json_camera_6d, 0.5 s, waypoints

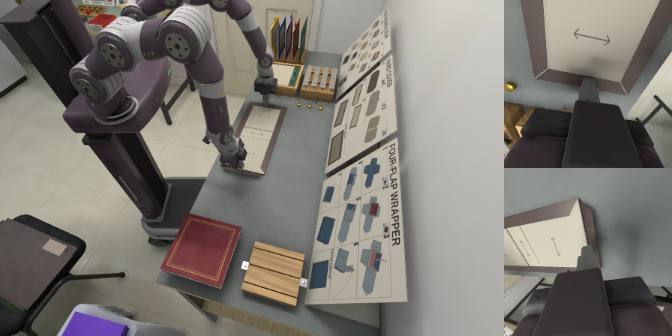R -45 -12 945, 21 41 88, -27 90 -36, 0. L 68 -303 1209, 6 62 78, -96 -18 22, 0. Base. Camera 1604, -3 -61 -79
{"right": {"position": [-0.045, -0.012, 0.945], "rotation": [0.940, 0.162, -0.302, -0.268, 0.895, -0.355], "gripper": 0.000}, "left": {"position": [0.068, -0.303, 1.209], "rotation": [-0.280, 0.764, -0.581, -0.958, -0.182, 0.222], "gripper": 0.000}, "base": [0.000, 0.000, 0.000]}

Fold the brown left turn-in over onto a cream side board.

{"right": {"position": [-0.054, 0.015, 0.929], "rotation": [0.940, 0.164, -0.300, -0.271, 0.892, -0.361], "gripper": 0.000}, "left": {"position": [0.067, -0.297, 1.217], "rotation": [-0.279, 0.763, -0.583, -0.958, -0.181, 0.222], "gripper": 0.000}, "base": [0.000, 0.000, -0.001]}
